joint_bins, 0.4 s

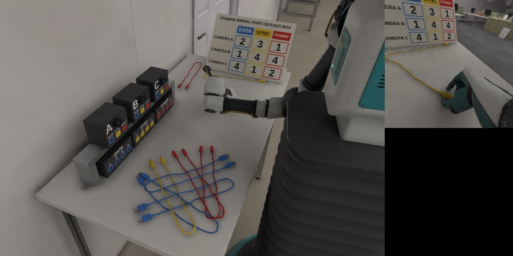R joints 11 6 77 -38 -99 147, 403 -424 16, 30 -37 -88, -77 -64 0, 11, tips 15 28 125, 15 65 125, 7 44 68, -10 41 60, -22 40 55. Torso joints 452. Base. Camera 253 662 722, 20 -76 -62, -97 -26 1

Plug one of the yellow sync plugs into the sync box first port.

128 129 136 128 122 123 29 128 128 128 128 128 128 127 129 131 128 128 132 128 128 129 128 128 128 128
